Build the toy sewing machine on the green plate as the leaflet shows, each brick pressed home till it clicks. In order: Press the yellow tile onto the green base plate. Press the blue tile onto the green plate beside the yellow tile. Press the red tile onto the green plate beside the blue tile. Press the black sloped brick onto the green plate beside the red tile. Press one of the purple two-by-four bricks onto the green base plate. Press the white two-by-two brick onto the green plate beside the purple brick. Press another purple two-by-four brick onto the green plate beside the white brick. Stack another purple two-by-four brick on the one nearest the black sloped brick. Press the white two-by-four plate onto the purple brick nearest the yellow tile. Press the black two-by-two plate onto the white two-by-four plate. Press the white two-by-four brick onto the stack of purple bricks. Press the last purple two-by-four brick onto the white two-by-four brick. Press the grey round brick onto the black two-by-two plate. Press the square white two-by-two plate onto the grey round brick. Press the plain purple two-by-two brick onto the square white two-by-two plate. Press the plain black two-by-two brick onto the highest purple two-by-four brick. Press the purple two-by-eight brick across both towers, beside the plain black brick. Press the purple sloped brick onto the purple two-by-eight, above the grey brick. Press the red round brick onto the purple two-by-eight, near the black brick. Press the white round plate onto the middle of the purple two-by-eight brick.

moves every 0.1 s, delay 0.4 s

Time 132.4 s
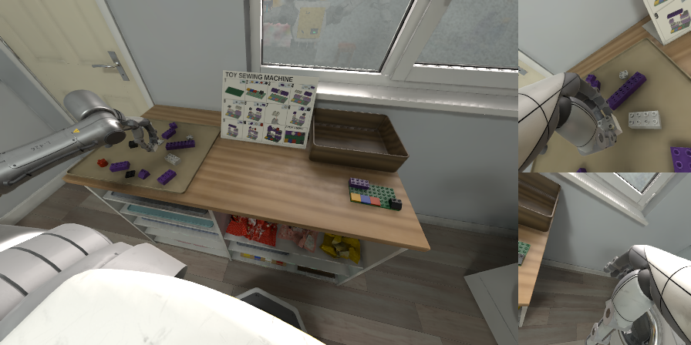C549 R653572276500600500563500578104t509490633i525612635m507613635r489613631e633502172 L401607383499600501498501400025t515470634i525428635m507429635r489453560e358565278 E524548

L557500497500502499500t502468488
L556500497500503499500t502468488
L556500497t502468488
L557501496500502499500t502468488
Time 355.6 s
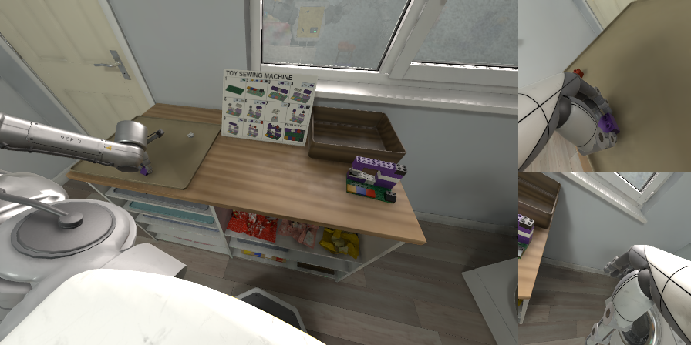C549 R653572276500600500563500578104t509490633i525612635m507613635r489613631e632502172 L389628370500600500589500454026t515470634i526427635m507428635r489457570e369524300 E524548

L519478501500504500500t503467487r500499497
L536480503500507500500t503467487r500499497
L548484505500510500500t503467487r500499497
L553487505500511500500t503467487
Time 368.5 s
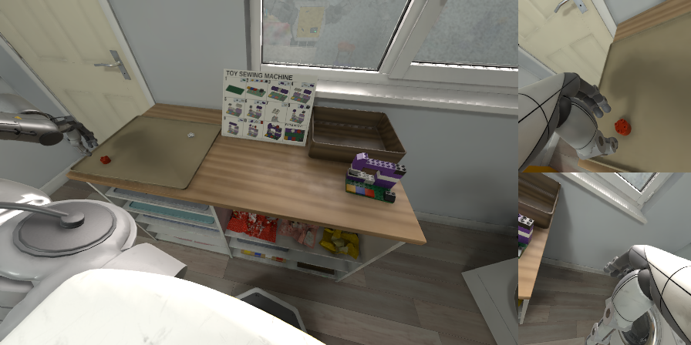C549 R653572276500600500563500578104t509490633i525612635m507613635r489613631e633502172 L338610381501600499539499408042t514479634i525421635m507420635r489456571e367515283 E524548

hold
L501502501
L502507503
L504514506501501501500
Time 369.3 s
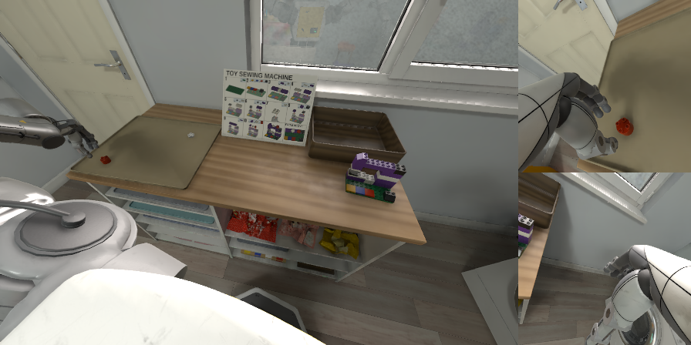C549 R653572276500600500563500578104t509490633i525612635m507613635r489613631e633502172 L337614382500600499539499408042t514479634i525421635m507420635r489456571e367516286 E524548

L501513499t501496500i500504500m500505500
L500507498
Lt501497500i500504500m500505500
Lt500497500i500503500m500505500
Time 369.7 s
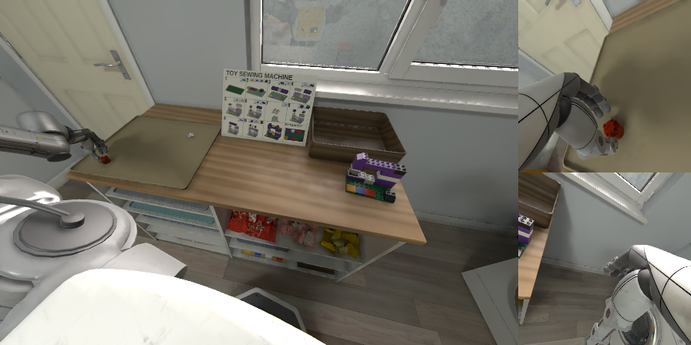C549 R653572276500600500563500578104t509490633i525612635m507613635r489613631e633502171 L338624385499600500539500408042t514479634i525421635m507420635r489456571e367521292 E524548

Li500503500m500505500
Lt500497500i500503500m500505500
Lt500501500i500503500m499500500
Li500503500
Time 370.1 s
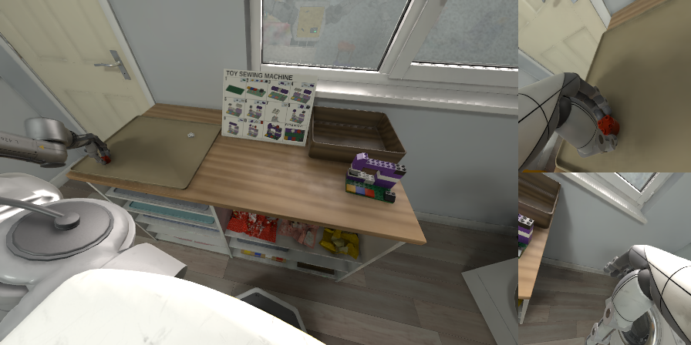C549 R653571276500600500563500578104t509490633i525612635m507613635r489613631e633502172 L338627385500600500539500408032t514474634i525426635m507426635r489456571e367523295 E524548

Li500504500
hold
Li500504500m501500500
L501499499t500494499i500501499m500503499
L502499499t501485497i499504498m500507497r500500498
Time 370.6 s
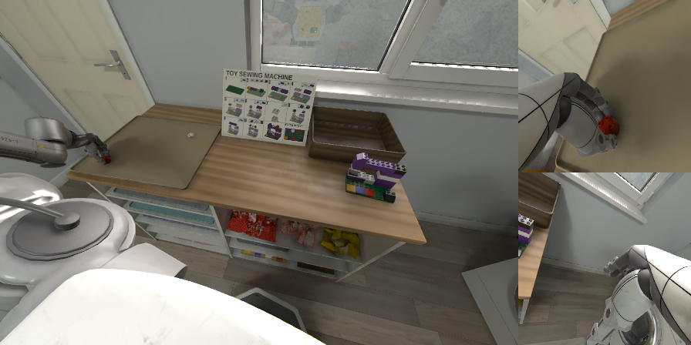C549 R653572276500600500563500578104t509490633i525612635m507613635r489613631e633502172 L338627385500600500539500408029t514475634i525430635m506429635r489456571e367523295 E524548

L502499498t501482496i499506498m500508497r500500497
Lt501483496i499508498r500500497
Lt501481495i499510498m500509497r500500497
Lt502478494i498511497m499511496r500500497
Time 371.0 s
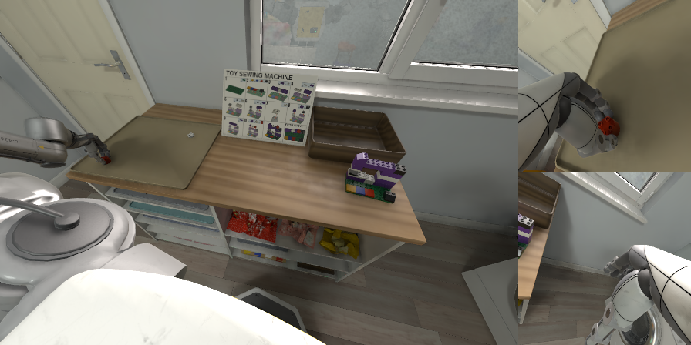C549 R653572276500600500563500578104t509490633i525612635m507613635r489613631e633502172 L339627385500600500539500408027t515474634i526432635m507430635r489456571e367523295 E524548

Lt502478493r500500497
Lt502476493i498512496m499512496r500499497
Lt502476493r500499497
Lt502476493i498513496r500499497
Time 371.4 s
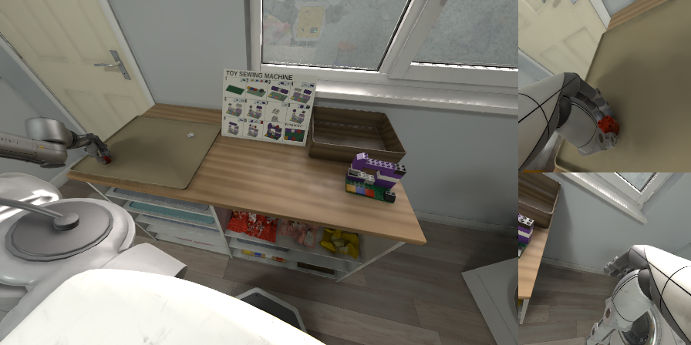C549 R653572276500600500563500578104t509490633i525612635m507613635r489613631e633502172 L339627385500600500539500408024t515472634i526432635m507430635r489456567e367523294 E524548

Lt502476493m500512495r500499497
Lt502476493i498512496
Lt502476493r500499499
Lt501476493
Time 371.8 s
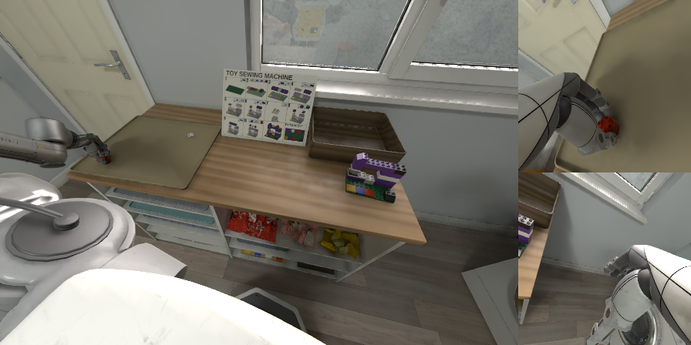C549 R653572276500600500563500578104t509490633i525612635m507613635r489613631e633502172 L339627385500600500539500408023t515472634i526433635m506431635r489455563e367523294 E524548

Lt501476492
Lt501476492
L500494500t501476493
L501485500t501476493
L512479499500501500500t501476493
L530477498500502500500t501476493
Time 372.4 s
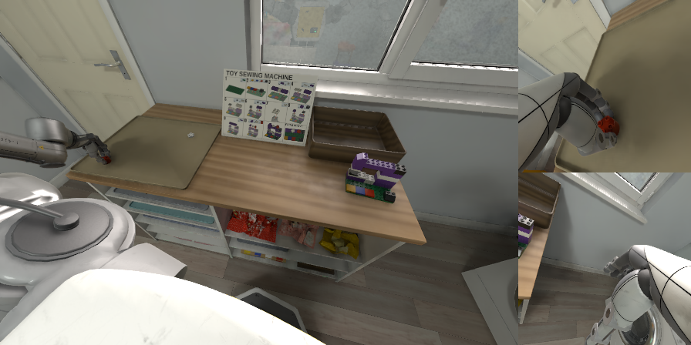C549 R653572276500600500563500578104t509490633i525612635m507613635r489613631e633502172 L339627385500600500539500408023t515472634i526433635m506431635r489454560e367523294 E524548

L545479499500503500500t501476493
L553483499500504500500t502472491i498514495m500513494
L555486500500505500500t502469489i497515494m500515493
L556487500500505500500t503466487i497517494m499517493
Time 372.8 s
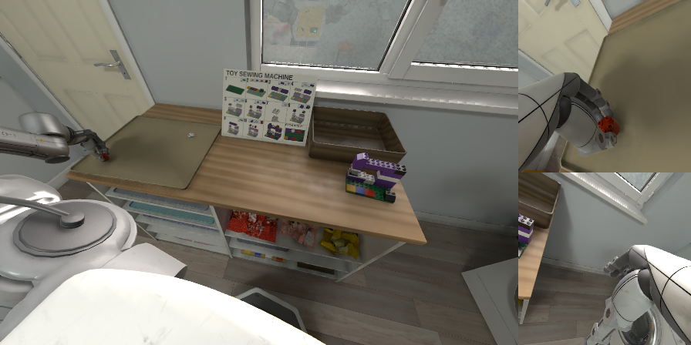C549 R653571276500600500563500578104t509490633i525612635m507613635r489613631e633502171 L340622385500600500538500408023t515472634i526433635m506431635r489454561e367520292 E524548

L556487499500504499500t503466487
L556487499500504499500t503466487
L556487499500505499500t502467487
L556488499499505499500t502467487
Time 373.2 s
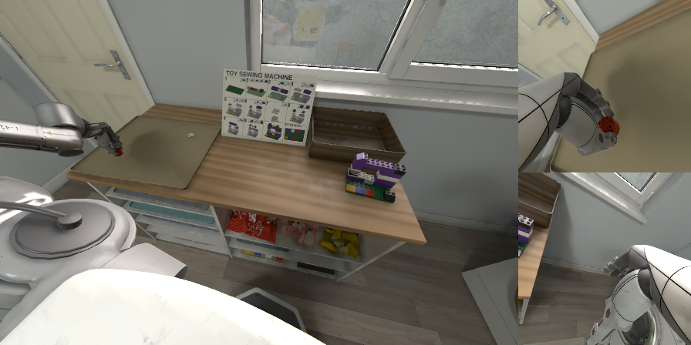C549 R653572276500600500563500578104t509490633i525612635m507613635r489613631e633502172 L361615385499600501533501406023t515472634i526433635m507431635r489454561e367517286 E524548

L556489498499505500500t502467487m500517492
L555489498500505500500t502467487i497517493
L555489497500504499500t502467487
L556489497500504499500t502467487
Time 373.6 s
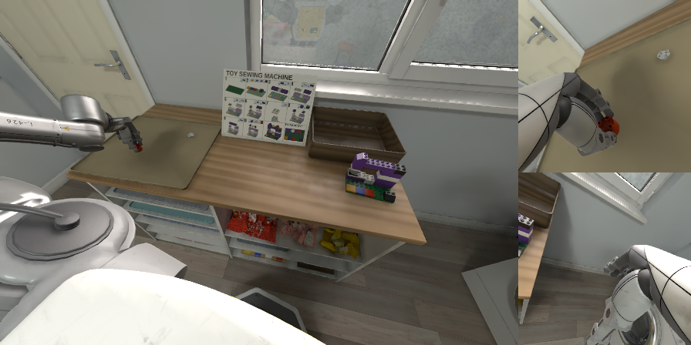C549 R653572276500600500563500578104t509490633i525612635m507613635r489613631e632502172 L384610385499600501527501404023t515471634i526433635m506431635r489454561e367516286 E524548

L556489496500505500500t502467487
L556490496500505500500t502467488
L555491496499505499500t502467488
L556490496499504499500t502467488
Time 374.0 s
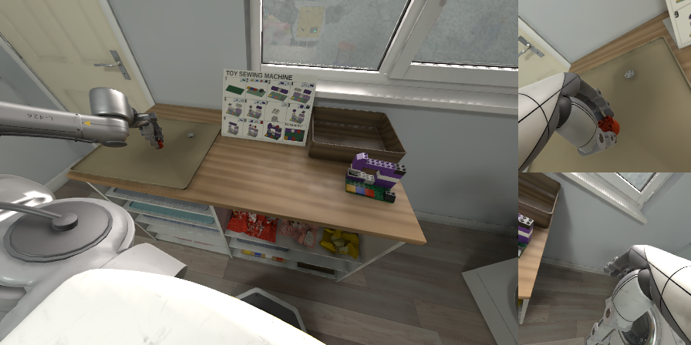C549 R653572276500600500563500578104t509490633i525612635m507613635r489613631e632502172 L408605385499600501521501402022t515471634i527434635m507431635r489454561e368518291 E524548

L555490495500504500500t502466488
L556491495500505500500t502466488e519507537
L556492494500505500500t502466487
L556491494500505500500t502466487
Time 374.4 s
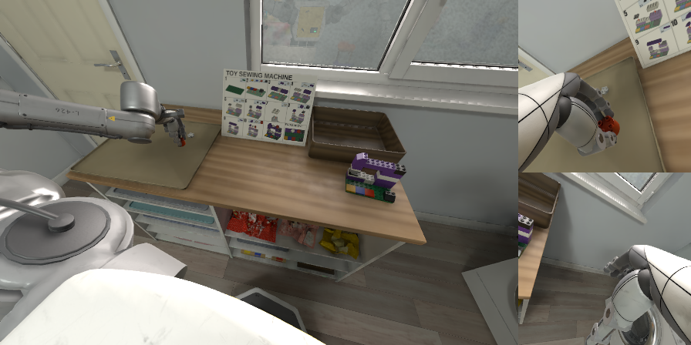C549 R653572276500600500563500578104t509490633i525612635m507613635r489613631e632502172 L431601383500600501514501401023t515471634i527434635m507431635r489454561e371521302 E524548

L555493493500504499500t502466487
L555493493500504499500t502466487
L555494492500505500500t502466487e539504538
L556494492500505500500t502466487e543502537
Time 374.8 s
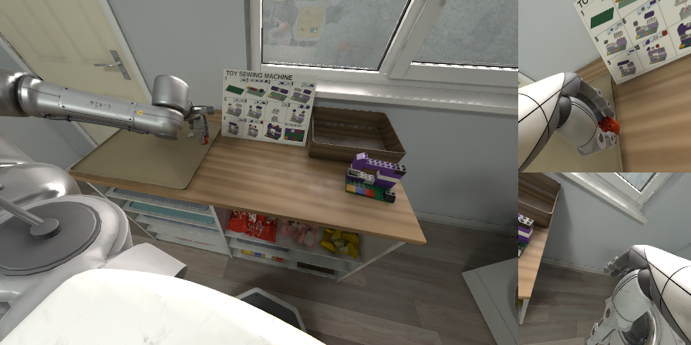C549 R653572276500600500563500578104t509490633i525612635m507613635r489613631e632502171 L455598382499600501508501400023t515471634i527434635m507431635r489454561e379525317 E524548

L556494492500505499500t502466487e545503534
L556495491500505499500t502466487e548505532
L555496491500504500500t502466487e548503529
L555495491500504500500t502466487
